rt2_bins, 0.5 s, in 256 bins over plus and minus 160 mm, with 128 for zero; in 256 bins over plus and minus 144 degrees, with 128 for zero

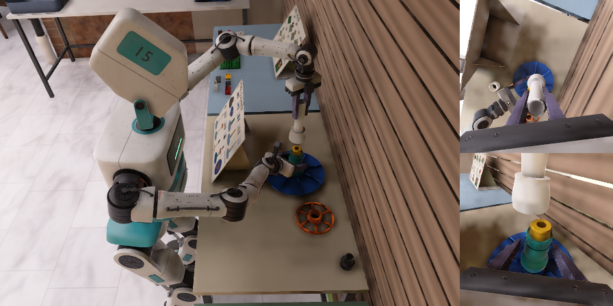R 558 273 84, 51 68 -53, 80 -60 0, 85. L 557 315 306, 0 0 -100, 83 56 0, 36. Base. Camera 446 -817 1212, -11 70 -71, 99 11 -5

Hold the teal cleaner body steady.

0 128 128 128 128 128 128 86 128 96 124 128 128 137 204 128 128 128
